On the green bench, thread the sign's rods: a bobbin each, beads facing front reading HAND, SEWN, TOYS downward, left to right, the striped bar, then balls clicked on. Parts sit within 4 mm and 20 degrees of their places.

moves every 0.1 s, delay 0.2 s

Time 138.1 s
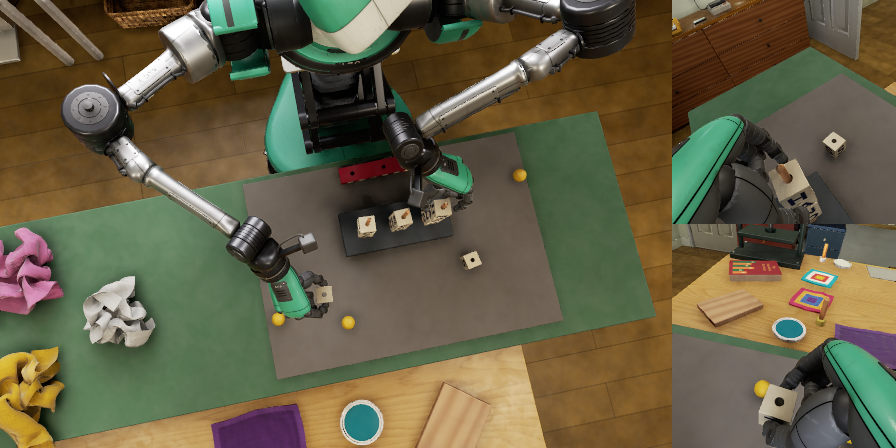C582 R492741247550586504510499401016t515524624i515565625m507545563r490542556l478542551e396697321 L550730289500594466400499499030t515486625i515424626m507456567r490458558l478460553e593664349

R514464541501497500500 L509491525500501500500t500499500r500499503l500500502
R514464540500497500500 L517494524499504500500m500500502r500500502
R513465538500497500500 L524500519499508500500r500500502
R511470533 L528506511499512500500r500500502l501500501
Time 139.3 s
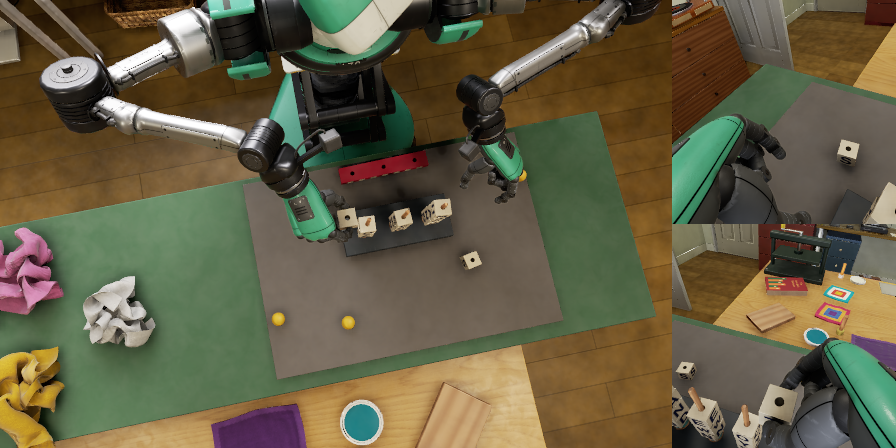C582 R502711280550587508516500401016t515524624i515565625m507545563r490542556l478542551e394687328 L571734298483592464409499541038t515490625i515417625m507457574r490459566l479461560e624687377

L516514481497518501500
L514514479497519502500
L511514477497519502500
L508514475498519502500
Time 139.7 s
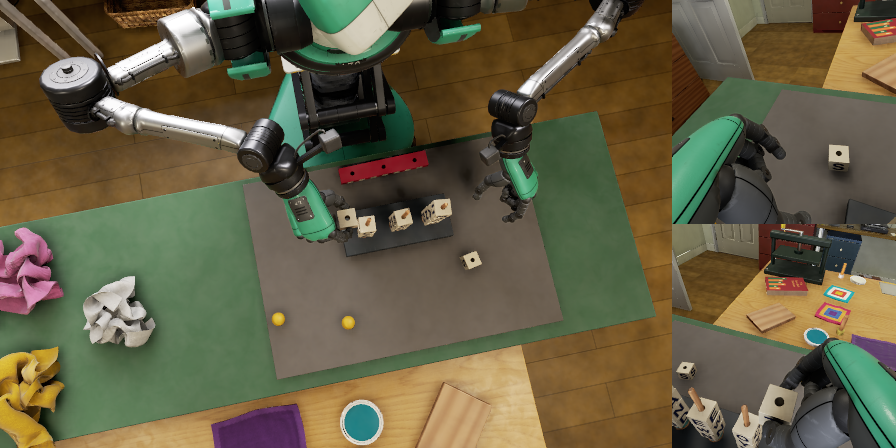C582 R502711280550586508517500401016t515524624i515565625m507545563r490542556l478542551e394687328 L579741290471590468425500566038t515490625i515417625m507457574r490459566l479461560e629700388

L505513474498519503500
L502511473498519503500
L498511472498517503500
L495512471498514502500
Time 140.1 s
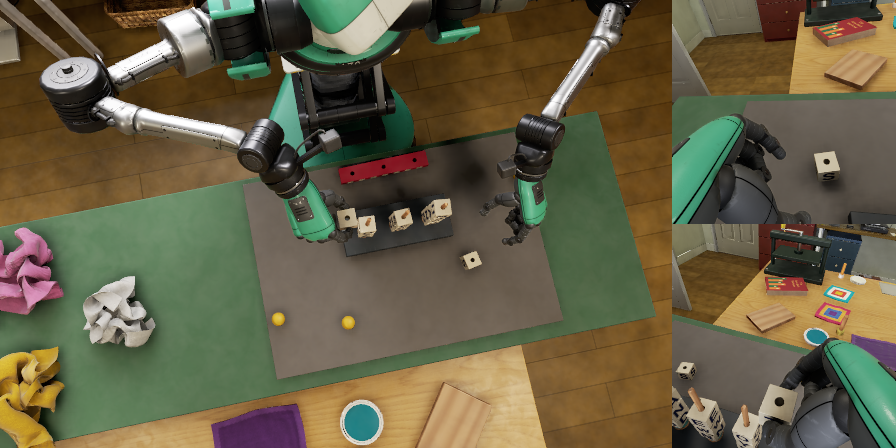C582 R502711280550586508517500401016t515524624i515565625m507545563r490542556l478542551e394687328 L581746282462589474443500582038t515490625i515417625m507457574r490459566l479461560e629704390

L493514472499510502500
L493514479499506501500e496492477
L494512488
L497506496
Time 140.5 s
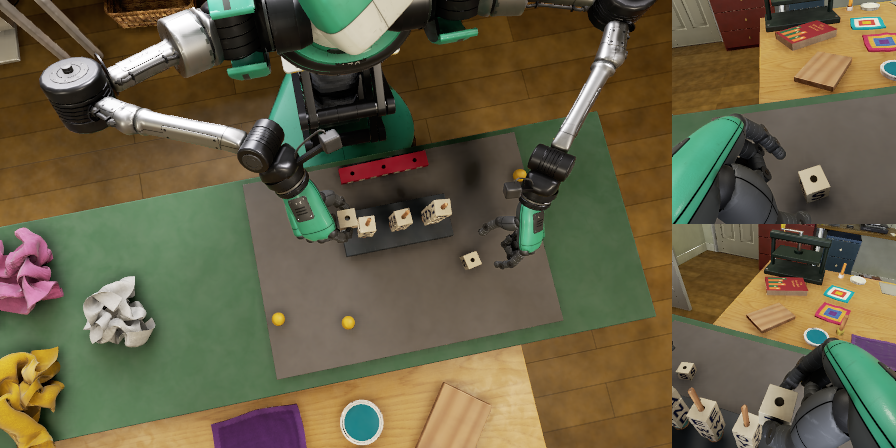C582 R502711280550586508517500401016t515524624i515565625m507545563r490542556l478542551e394687328 L580751271455587481461500592038t515490625i515417625m507457574r490459566l479461560e628702381

L499502499
hold
hold
hold
hold
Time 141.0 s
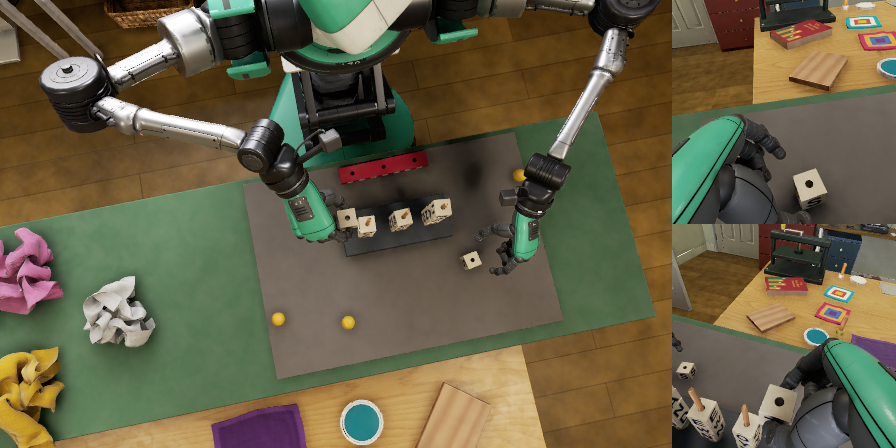C582 R502711280550586508517500401016t515524624i515565625m507545563r490542556l478542551e394686328 L579755268454587481463500593038t515490625i515417625m507457574r490459566l479461560e627700377

hold
hold
L499499500
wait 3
R505501501 L498504499t500496500i500506500
R511502502 L496510498500501501500
R519503503 L494515497t500496500
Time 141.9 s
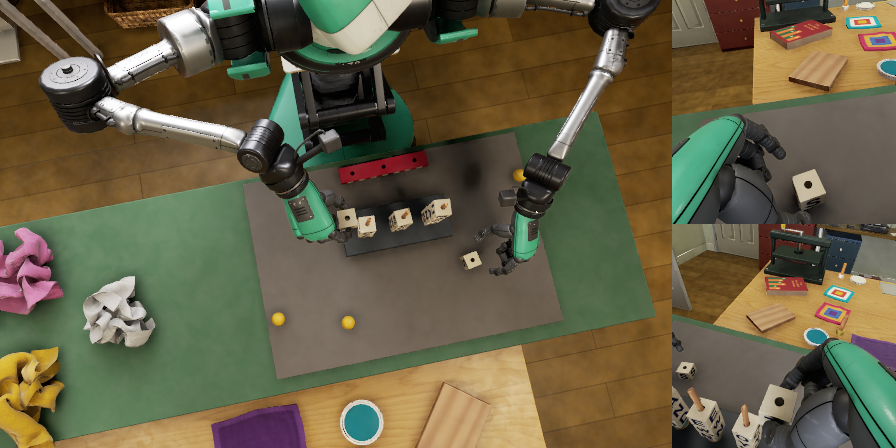C582 R502711280550586508517500401016t515524624i515565625m507545563r490542556l478542551e394687328 L579755268454587481463500593038t515490625i515417625m507457574r490459566l479461560e627700377

R523503503500500499500 L493517496t500496500i500505500
R521503502 L492516496i500505500
R515503502 L493514497t500496500
R508504501e506495497 L494509498t500496500i500504500
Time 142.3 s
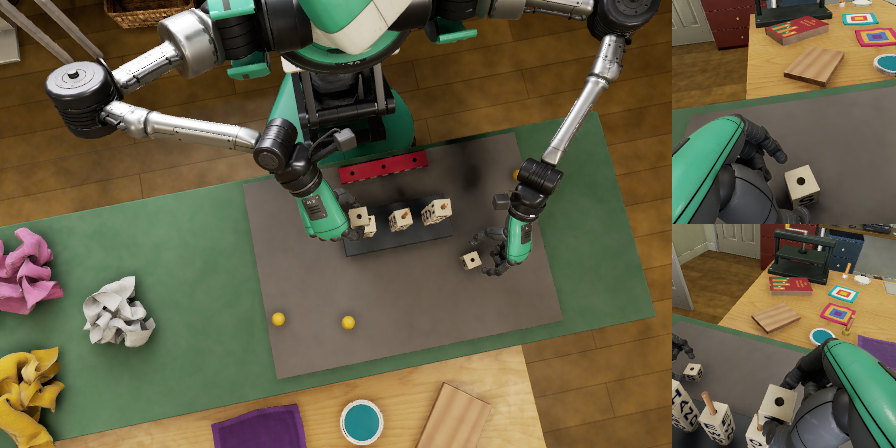C582 R507712281550586508517500401016t515524624i515565625m507545563r490542556l478542551e398684324 L577759267453586482464500593031t515486625i515422625m507457574r490459566l479461560e627701374

R503504501 L496506500t500496500i500504500
R500505501 Lt500495500i500504500
R499505501 Lt500495500i500504500
R499507500 Lt500495500i500504500
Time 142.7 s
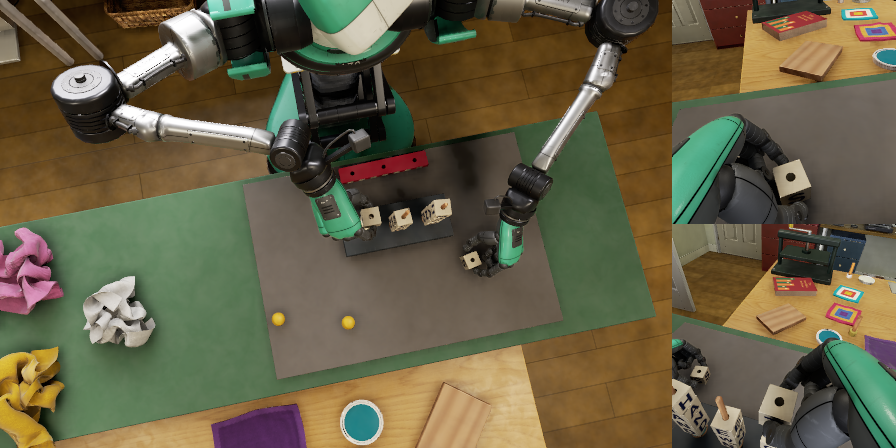C582 R513714281550586508516500401016t515524624i515565625m507545563r490542556l478542551e401682322 L574764266453586481463500593024t515481625i515428625m507457574r490459566l479461560e626702371

R500508500 Lt500495500i500504500
R500512500 Lt500499500i499500500
R500515500 Lt500496499i500504499m499500499r500500499l500500499
R500520500 Lt500491498i501509498m500500497r500500497l501500498
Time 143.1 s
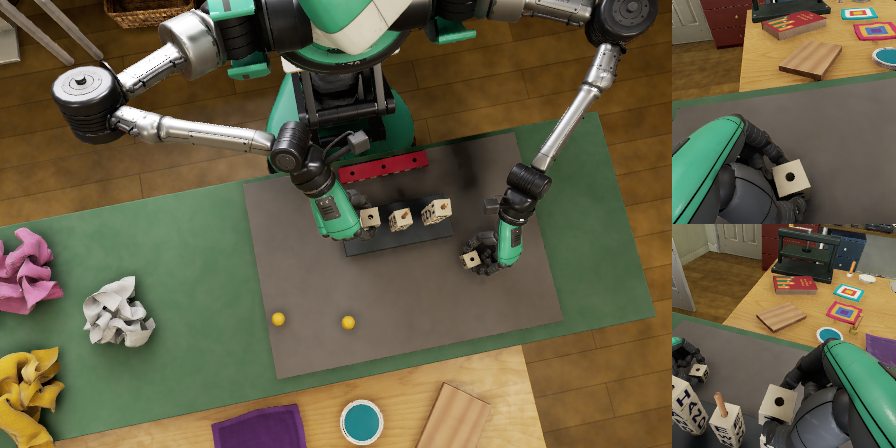C582 R513716282550586508517499401016t515524624i515565625m507545563r490542556l478542551e401683322 L574765266453586481463500593017t515476625i515432625m507457574r490459566l479461560e626702371

R500522500 Lt501489497i502512497l501500497
R500521500 Lm500500497r500500497
R500517500 Lt501488497i502512497m500500497r500500497l501499497
R500512501 Lm500500497r500500497
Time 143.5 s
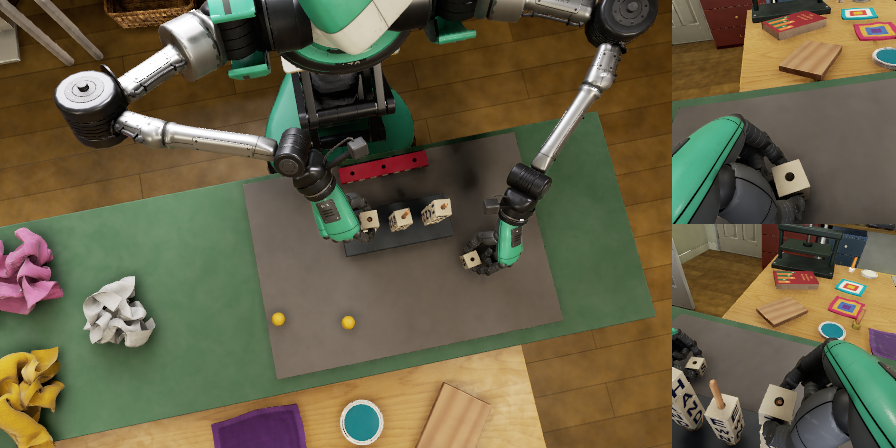C582 R513724282550586508517500401016t515524624i515565625m507545563r490542556l478542551e400686321 L574765266453586481463500593015t515475624i515433625m507457572r490459564l479461558e626702371

R500508501 Lm500500497r500500497l500500498
Lm500500497r500500497l500500498
hold
Lm500500497r500499497l500499498
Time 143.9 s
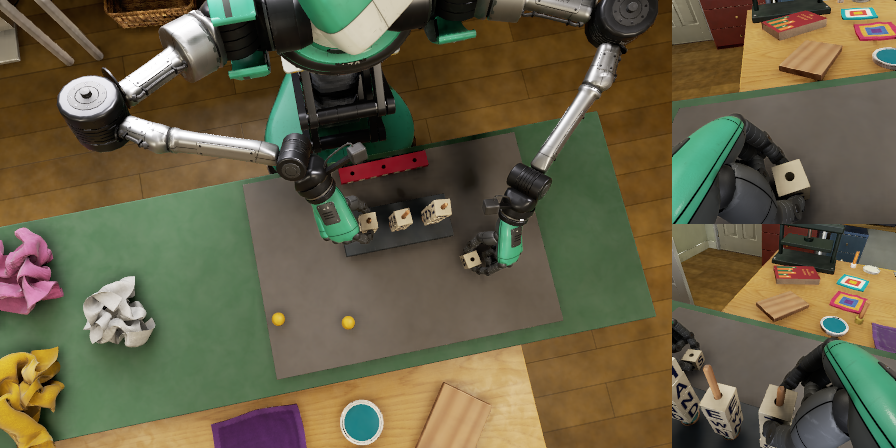C582 R513730282550586508517499401016t515524624i515565625m507545563r490542556l478542551e400688320 L574765266453586481463500593015t515475624i516433625m507457568r490460560l479460555e626702372

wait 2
R500501500t500506499i501494499 Lm500499498r499499499l500499499
Rt500501500i500499500
Rt500499500i500501500
Rt500498500i500502500
R500501500t500498500i500502500
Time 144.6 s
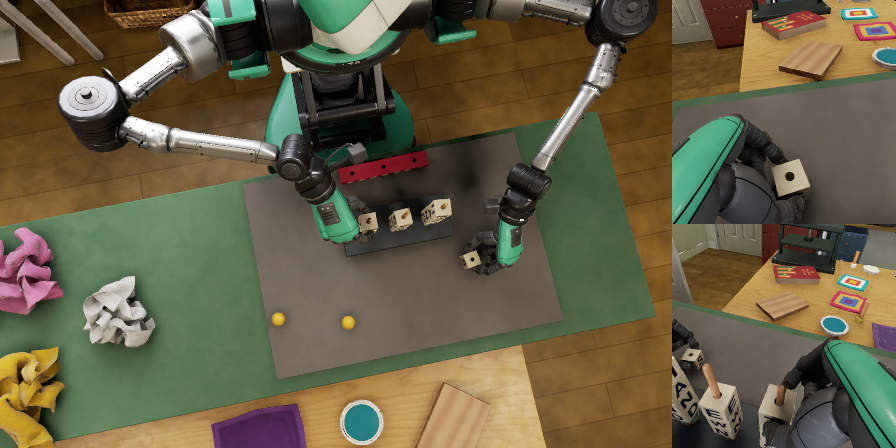C582 R513730282550586508517499401017t515524624i515566625m507545563r490542556l478542551e400688320 L574765266453586481463500593015t515475624i516433625m507456563r490458556l478459551e626702371

Rt500497500i500502500
Rt500492500i500509500m500499504r500500503l501498502
R499498500t500488500i500514500m500498507r500499503l500499503 L500498500
R495496500t500491500i500512500m500499508r500498507l501498506e496497505 L500492500
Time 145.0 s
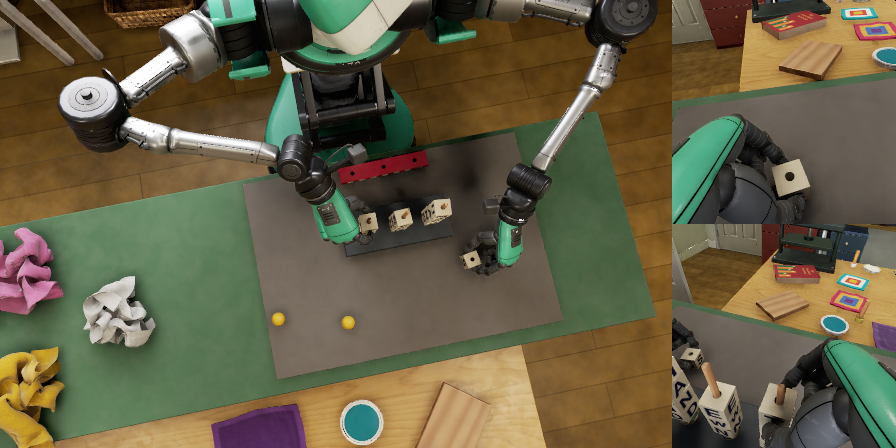C582 R513730281550586508517500401020t515521624i515569625m507545563r490542556l478542551e400689320 L574765266453586481463500593015t515475624i516433625m507455563r490458556l478459551e626702371

R491492499i500507500m500500506r500499505l500499504 L500484500
R484485500m500501504r500500504 L499473501500499500500e500490504
R480479502m500500503r500500502l500500502 L499464502500496500500
R483471507500500501500r500500502 L498456503500490500500
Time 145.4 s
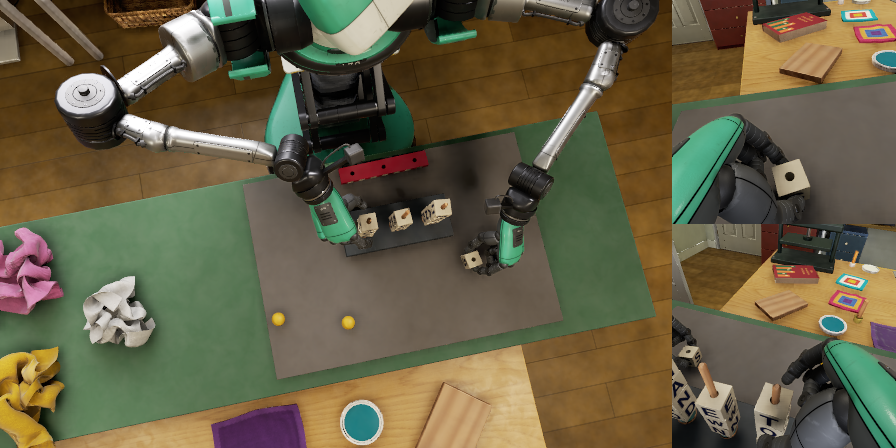C582 R511729281550586508517500401037t515511624i515582626m507543571r490540562l478540556e398688322 L574762266453586481463500593015t515475624i516433625m507455563r490458556l478459551e626701372

R491468512500500502500r500500502 L496456505501484500500
R502466517500499504500l501500501 L493460506500481500500
R510471522499499506500r500500501 L489466508500481500500
R516483528499499506500 L486470510500481500500e492480491
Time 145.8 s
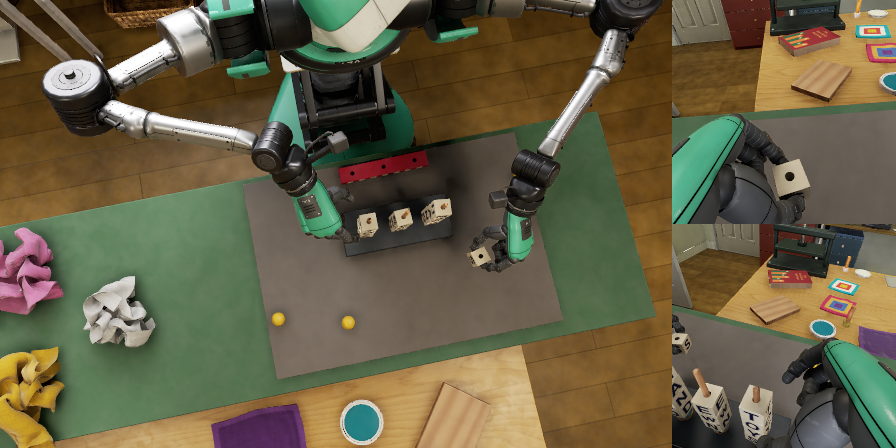C582 R505719284550586508516500401038t515510624i515583626m507543574r490540565l478540558e394687327 L573746267456586476452500588015t515475624i516433625m507455563r490458556l478459551e626697374

R518495533499499506500l500500501e518478496 L483471512501481500500
R520511536499499507500e522477494 L481473514501480500500
R521522538499499508500e527476492 L480472515500480500500
R521534537499499509500 L479475515500480500500
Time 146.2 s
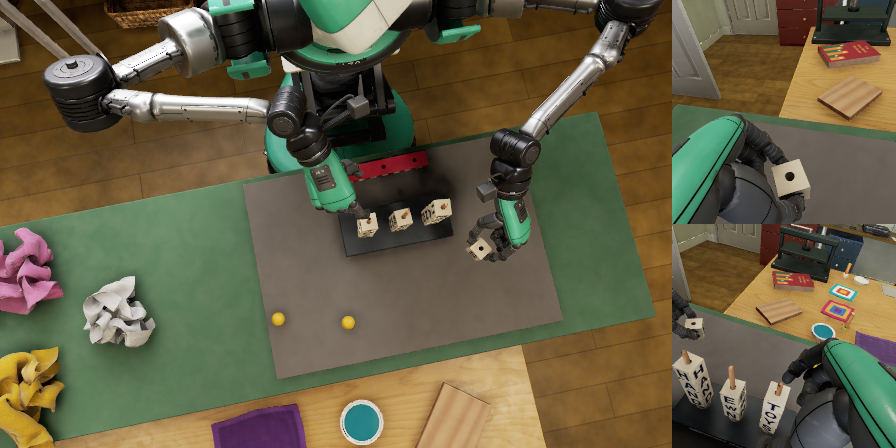C582 R510711294542590507517500402038t515510624i515583626m507543574r490540566l479539559e400679325 L568733270464586465430500571015t515475624i516433625m507455563r490458556l478459551e623690371

R519540533499499509500 L479476515501481500500
R516545527498499509500 L477477515501481500500
R513549522498498509500e542489484 L476478515501481500500
R511549519499498508500e543493485 L475479516501480500500
